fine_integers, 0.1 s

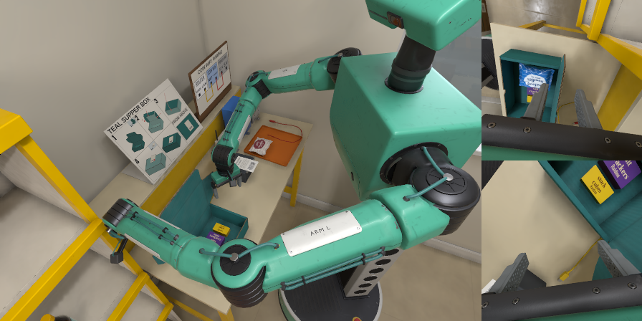R 514 -184 1000, 2 1 -100, 88 47 2, 103. L 755 108 1134, -6 -11 -99, 87 -49 0, 40. Base. Camera 446 530 1931, 0 -69 -73, -100 7 -6
51415,-18363,99982,16095,26849,274,10346,75465,10775,113421,26528,15416,-1707,3974,0,0,0

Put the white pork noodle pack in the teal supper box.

48966,-23381,99877,17813,25717,180,10346,75468,10768,113411,26533,15422,-1700,3974,-10,-1,2
